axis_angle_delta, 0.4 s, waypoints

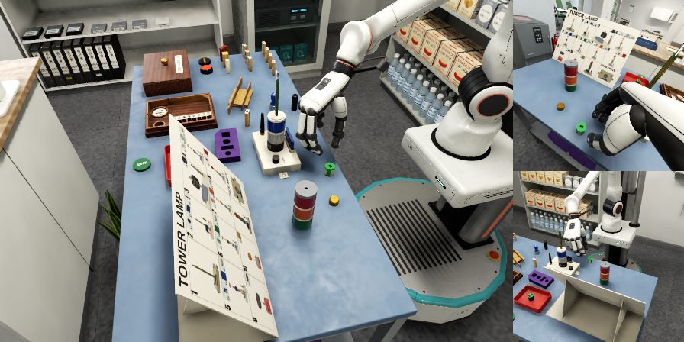R 509 -21 77, -6 34 -94, 99 14 -2, 35, tips 22 38 177, 33 94 178, 8 95 178, -14 57 94, -31 55 85. Base. Camera 862 634 710, -16 -68 -71, -97 24 -2

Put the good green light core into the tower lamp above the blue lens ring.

position: 0.0 0.0 -1.2; rotation: -0.23 -0.42 -0.88 1.2; gripper: 3.5; thumb: 0.0 0.0 0.0; index: 0.1 0.0 0.0; middle: 0.0 0.0 0.0; little: 0.0 0.0 0.0
base: 0.0 0.0 0.0
